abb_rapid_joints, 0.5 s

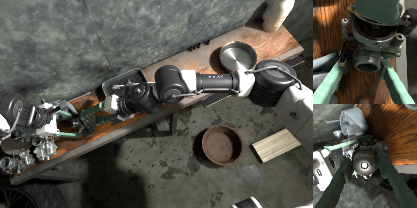R joints 120 2 -79 76 -36 -15 -8, 743 246 94, 31 78 -54, -30 -46 -83, 45. L joints 147 34 -117 65 -65 35 -158, 763 322 27, -8 -34 -94, -97 22 0, 42. Torso joints 29. Camera 421 102 805, 35 -11 -93, -42 -91 -5
T_ROB_R: MoveAbsJ [119.7,1.6,-79.4,75.9,-35.6,-14.6,-8.0], vmax, fine, tool0;
T_ROB_R: g_MoveTo 44.5;
T_ROB_L: MoveAbsJ [146.6,34.3,-116.9,64.9,-65.5,35.1,-158.4], vmax, fine, tool0;
T_ROB_L: g_MoveTo 42.4;
Set_torso [29.4];

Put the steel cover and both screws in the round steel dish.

T_ROB_R: MoveAbsJ [126.2,-4.3,-79.4,69.0,-48.2,-14.0,-2.6], vmax, fine, tool0;
T_ROB_R: g_MoveTo 34.8;
T_ROB_L: MoveAbsJ [146.2,34.3,-117.0,64.7,-65.3,35.1,-158.4], vmax, fine, tool0;
T_ROB_L: g_MoveTo 33.3;
